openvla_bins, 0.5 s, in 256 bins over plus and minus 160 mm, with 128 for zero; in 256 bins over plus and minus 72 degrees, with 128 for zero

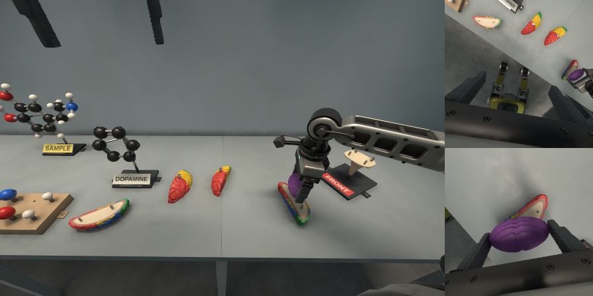R 231 113 489, 0 80 60, 27 -58 77, 97. L -145 -143 201, 0 80 60, 93 -22 29, 110. Base. Camera 487, 0 -80 -60

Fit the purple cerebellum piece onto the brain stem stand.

206 86 135 128 190 174 201 128 128 128 128 128 128 255 128 128 128
